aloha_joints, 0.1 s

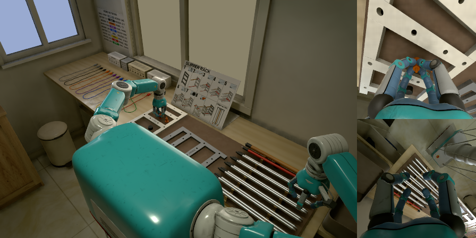R joints 55 90 -28 128 110 -104 -34, 324 -358 280, 0 0 -100, 0 100 0, 40, tips 0 -27 123, 27 0 123, 0 27 123, -27 0 123. L joints 68 61 -84 45 -77 72 -20, 545 538 43, -1 1 -100, 96 -28 -1, 9, tips 0 10 123, 10 0 123, 0 -12 122, -12 0 123. Torso joints 445. Base. Camera -252 -414 946, 56 56 -61, 69 -72 -3
[1.195, 1.060, -1.470, 0.790, -1.345, 1.258, -0.351, 0.07, 0.000, 0.010, 0.123, 0.010, 0.000, 0.123, 0.000, -0.012, 0.122, -0.012, 0.000, 0.123, 0.965, 1.570, -0.492, 2.230, 1.917, -1.807, -0.595, 0.32, 0.000, -0.027, 0.123, 0.027, 0.000, 0.123, 0.000, 0.027, 0.123, -0.027, 0.000, 0.123, 0.445, 0.000, 0.000, 0.000]

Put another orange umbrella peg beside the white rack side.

[1.192, 1.056, -1.470, 0.784, -1.346, 1.254, -0.352, 0.00, 0.000, -0.002, 0.116, -0.008, 0.000, 0.112, 0.000, 0.002, 0.115, 0.006, 0.000, 0.113, 0.966, 1.569, -0.492, 2.230, 1.916, -1.807, -0.595, 0.32, 0.000, -0.026, 0.122, 0.027, 0.000, 0.123, 0.000, 0.027, 0.123, -0.027, 0.000, 0.123, 0.445, 0.000, 0.000, 0.000]
